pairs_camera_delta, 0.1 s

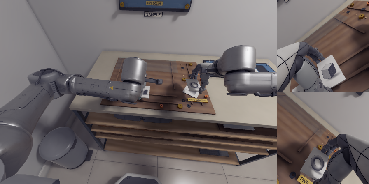R 285 -39 585, 0 66 75, 1 -75 66, 76, tips 11 5 134, 26 97 135, 7 97 135, -11 47 60. L 14 -8 607, 0 67 74, -10 74 -67, 76, tips 11 -5 134, 26 -96 135, 7 -97 136, -11 -44 64. Base. Camera 515, 0 -67 -75

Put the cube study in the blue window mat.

R: position x=+0 y=+0 z=+0 grip=-15 thumb thumb_x=-1 thumb_y=+11 thumb_z=+0 index index_x=-1 index_y=-5 index_z=+0 middle middle_x=+0 middle_y=-6 middle_z=-1 ring ring_x=+0 ring_y=-1 ring_z=+0 | L: position x=+0 y=-10 z=-10 rotation rx=-0.1 ry=+0.0 rz=+0.0 grip=-15 thumb thumb_x=+0 thumb_y=-11 thumb_z=+0 index index_x=-1 index_y=+6 index_z=+0 middle middle_x=+0 middle_y=+5 middle_z=+0 ring ring_x=+0 ring_y=-1 ring_z=-3 | base forward=+0 left=+0 turn_left=+0.0
